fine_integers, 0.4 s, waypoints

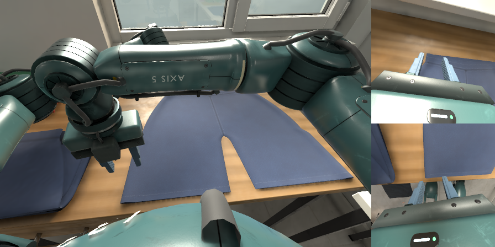R 265 168 889, 1 -1 -100, 41 -91 1, 45. L 651 170 898, 71 11 -70, 16 -99 1, 45. Base. Head 9 46. Camera 109 12 1192, 69 11 -72, 15 -99 0
26479,16811,88894,30622,6646,79,4477,65115,16987,89803,-28332,-2336,-11965,4501,0,0,0,1514,8005

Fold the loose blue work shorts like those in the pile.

25987,17500,79621,31100,3924,117,4477,69399,16884,79855,-28343,-3242,-11130,4501,-2,0,1,1489,7996
